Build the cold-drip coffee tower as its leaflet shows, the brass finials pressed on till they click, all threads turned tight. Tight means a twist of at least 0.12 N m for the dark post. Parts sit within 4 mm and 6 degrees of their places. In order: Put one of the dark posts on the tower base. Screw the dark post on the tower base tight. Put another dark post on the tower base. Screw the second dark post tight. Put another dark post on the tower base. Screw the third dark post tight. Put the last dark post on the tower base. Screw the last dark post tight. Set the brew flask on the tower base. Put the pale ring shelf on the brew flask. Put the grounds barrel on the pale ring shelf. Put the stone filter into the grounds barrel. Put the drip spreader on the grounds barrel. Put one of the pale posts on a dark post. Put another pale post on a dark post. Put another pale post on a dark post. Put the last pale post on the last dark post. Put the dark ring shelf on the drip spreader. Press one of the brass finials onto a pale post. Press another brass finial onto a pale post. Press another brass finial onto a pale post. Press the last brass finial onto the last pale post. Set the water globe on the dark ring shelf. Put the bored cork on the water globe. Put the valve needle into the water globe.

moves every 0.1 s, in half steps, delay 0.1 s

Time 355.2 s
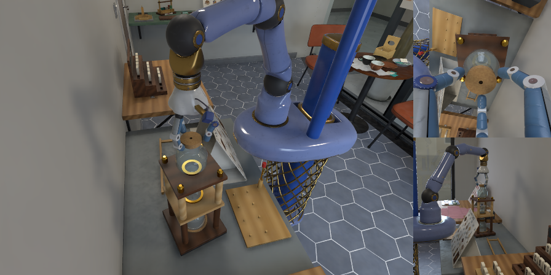C540 R490598369501600499400501500067t500458646i535520646m465520646e541538432

R500462500
R500462500
R500468500500500500500
R500482500
R500494500
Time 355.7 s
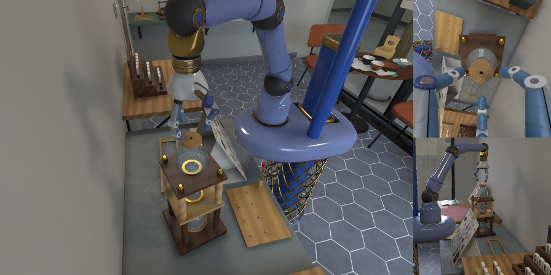C540 R490589369501600499400501500067t500458646i536520646m464521646e541538432

hold
hold
B498501500
B491504500
B481508500
B471512500
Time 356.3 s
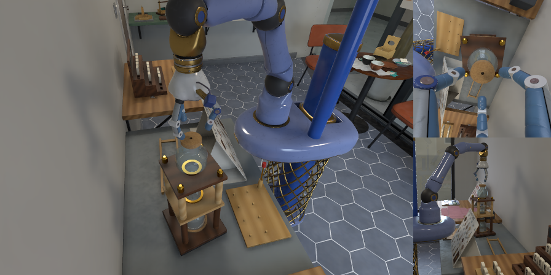C540 R494590368501600499400501500067t500458646i536520646m464521646e545538431

B464515500
R502498500 B460518499
B459518499
B461517500
B465515500
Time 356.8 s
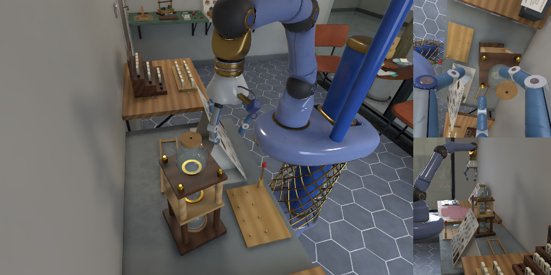C540 R516589364501600499400501500067t500458646i536520646m464521646e566538426

B472513499
B481508500
B491504500
B498504500
B501509500
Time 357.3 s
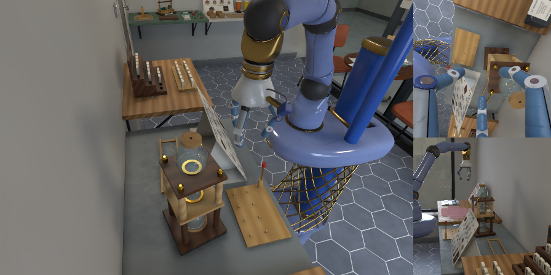C540 R525589362501600499400501500067t500458646i536520646m464521646e576538424

B502516500
B504523500
B505529501
B506534501
B506540500
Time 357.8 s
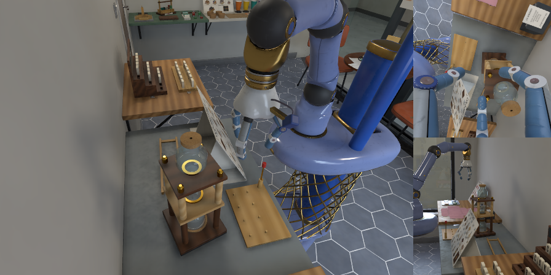C540 R526589348501600499400501500067t500458646i536520646m464521646e576538411

B507545500
B508548500
B508551501
B508554501
B508555501
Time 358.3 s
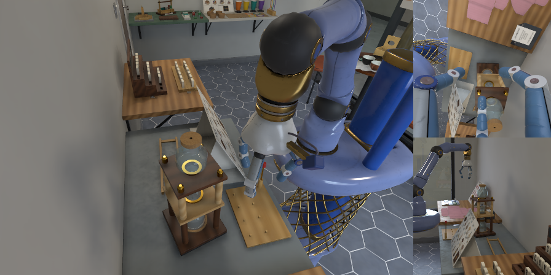C540 R528589322501600499400501500067t500458646i536520646m464521646e578538385

B508554500
B508552500
B508551501
B508548501
B507545500
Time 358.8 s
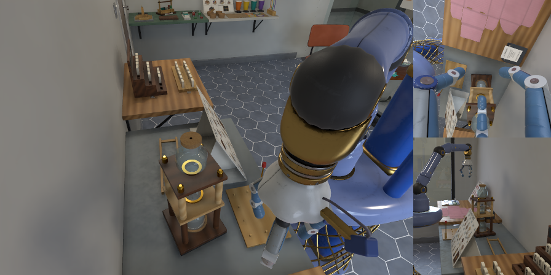C540 R529589293501600499400501500067t500458646i536520646m464521646e579538357

B506540500
B505535500
B504528501
B504522500
B503516500
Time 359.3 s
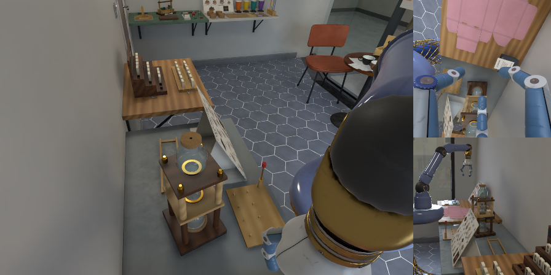C540 R531589276501600499400501500067t500458646i536520646m464521646e580538339

B501509500
hold
hold
hold
hold
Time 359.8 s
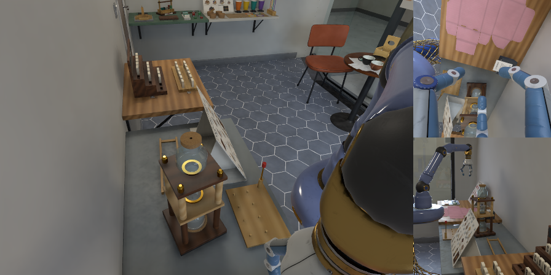C540 R531589274501600499400501500067t500458646i536520646m464521646e581538337

hold
hold
hold
hold
R503494520
R507492542t500502500i498499500m502499500
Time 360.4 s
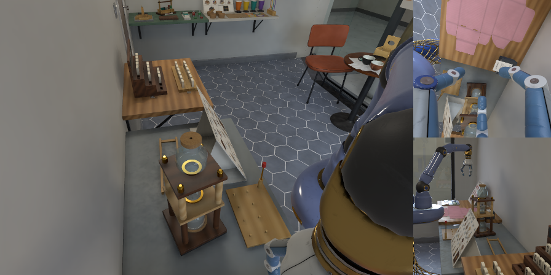C540 R531589274501600499400501500067t500458646i536520646m464521646e581537338

R513512573502500500500t500508500i493496500m507496500
R517538597t500512500i490495500m510494500
R522552609502500498500t500512500i490495500m510494500
R522554613504500498500t500511500i490495500m510494500
R522556611504500498500t500502500i498499500m501499500
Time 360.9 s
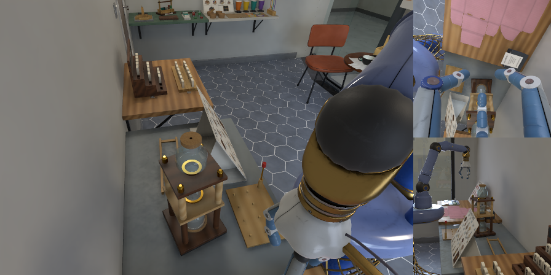C540 R535597297501600500400501500045t500470646i527515646m474515647e593528355

R522556611504500498500t500504499i494497498m506497498
R522554613504500498500t500502500i499499500m502499500
R522554611504500498500t500504500i497498500m504498500
R520556611504500498500t500503501i498499501
R520556611504500498500i497498501m502499501
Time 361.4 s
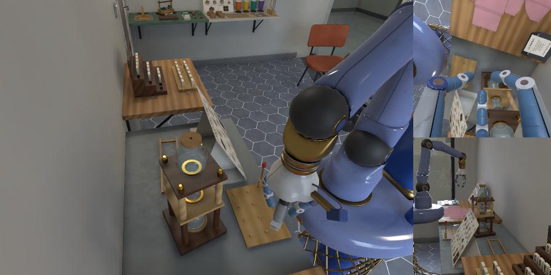C540 R541613327503600502400503500033t500476646i522513646m479512646e605524368

R522556611504500498500t500503499i496498499m504497499
R522556611504500498500t500509496i489494495m511493495
R520554611504500498500t500501500i499500500m501500500
R520554611t500498501
R520556611506500500500
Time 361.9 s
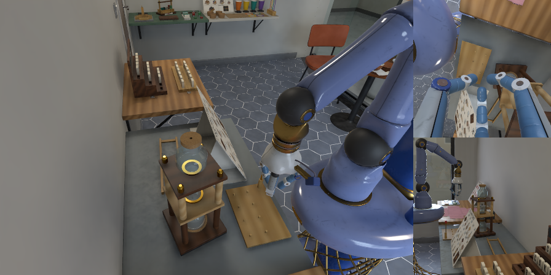C540 R547628356505600503400505500020t500482645i515509645m485508645e612524374

R520556611
R520556611506500500500
R520556611m499500500
R520556613506500498500
R520556613
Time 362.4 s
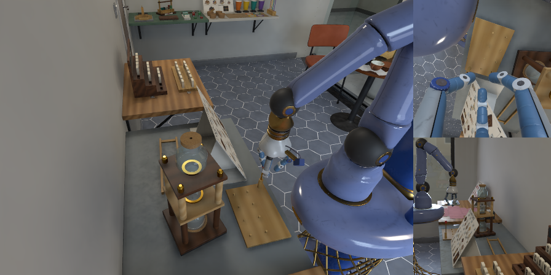C540 R553643385505600505400505500028t500478646i518511646m481511647e606524375

R518556611
R518554603506500500500
R511552573
R505548538
R499530516
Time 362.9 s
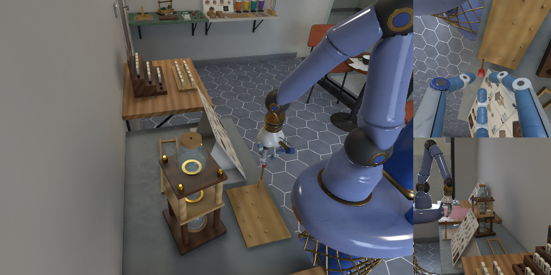C540 R558658409506600507400506500028t500478646i518511646m481511646e587528377

hold
hold
hold
R502514498
R504528498
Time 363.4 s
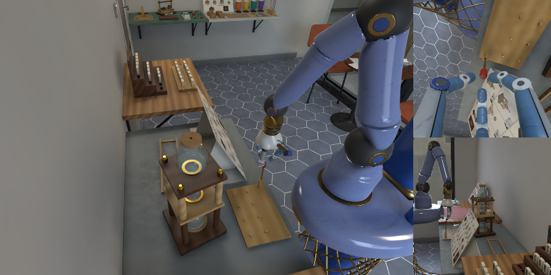C540 R558661410506599508400506500028t500478646i518511646m481511646e584529377

R502530498
R500526498498500502500t500502500i498498500m502499500
R500514500t500504500i496497500m504498500
Rt500504500
Rt500504500i496498500m504498500
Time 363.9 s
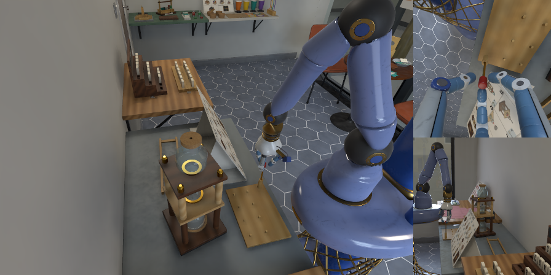C540 R558667410506600508400506500023t500481646i516509647m483510647e579531379

R500500500t500504500i496498500m504498500
Rt500504500i496498500m504498500
Rt500504500i496497500m504497500
Rt500500501i500499500m504497500
Rt500502499i497498498m503498498
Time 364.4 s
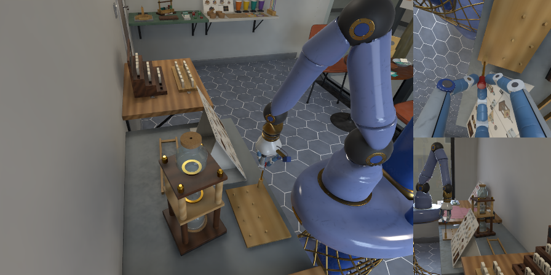C540 R558667410505600508400505500014t500485647i512507647m487507647e579531379

Rt500506497i493496496m507496496
Rt500508495i489495494m509495494
Rt500506497i492496496m507496496
R500496500
R500476498
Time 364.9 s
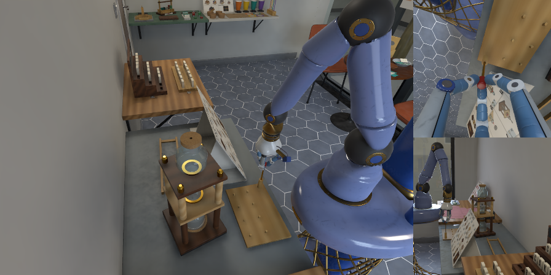C540 R558667410505600508400505500012t500486646i512507646m488507646e579531379

R500456498
R500444500
R498442502t500507497i493494496m507495496
R498438500i492494495m508495495
R498432498500498498500t500509496i491493495m509494495
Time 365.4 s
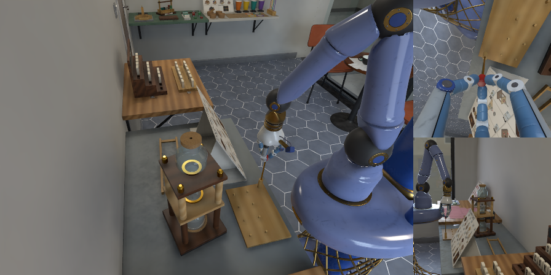C540 R558652410505600508400505500011t500485646i511507646m489507646e596526377

R487416491500490498500
R473400486500482500500
R454398475500468500500
R437402466500456500500
R427408459500450498500
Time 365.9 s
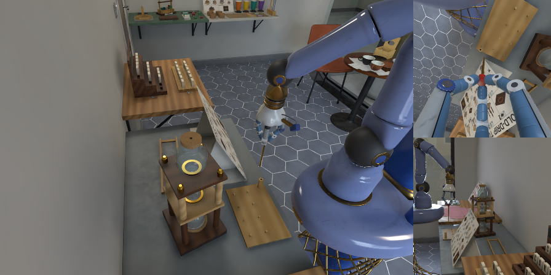C540 R549628405503600509403505478011t500486646i511507646m489507646e614524377

R425410457500448498500
R425410457498450500500
R425408457498452502500
R425408457500454500500
R425408455500456500500
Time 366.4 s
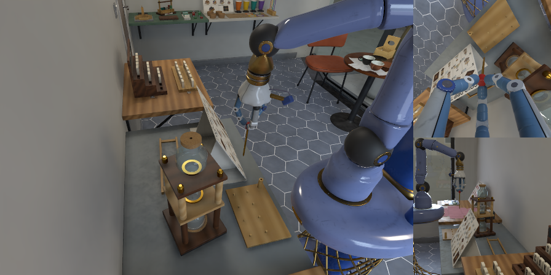C540 R530603394499600509422505438011t500486646i511507646m489507646e609524375

R425410455498456500500
R425410455498456502500
R425412455500456502500m508493495
R422414454500456502500
R422414452500456502500
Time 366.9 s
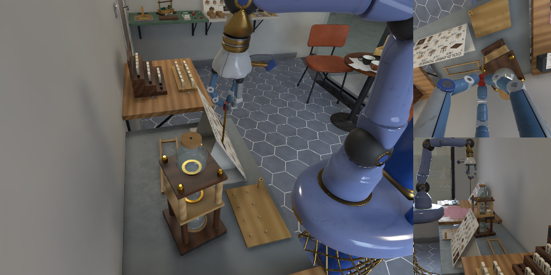C540 R510579383494600508452504413011t500486646i511506646m489507646e593526370

R420416450500456502500e407530469
R422418452500456502500
R426428451500458500500
R445468466498468500500
R464506481498480500500
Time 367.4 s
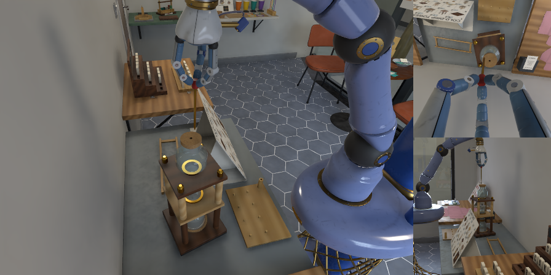C540 R491560372492600505485504401011t500486646i511506646m489506646e568537365

R485512491498490502500
R494506496i492493495
hold
hold
hold
R502500496500500498500
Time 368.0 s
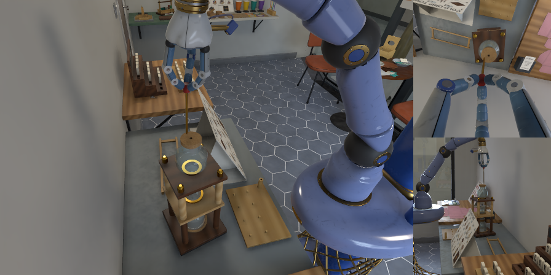C540 R489562370491599504490503401011t500485646i511506646m489506646e567537365

R503502492
R505502490498500496500
R505502490
R503504492
R502506494500500498500
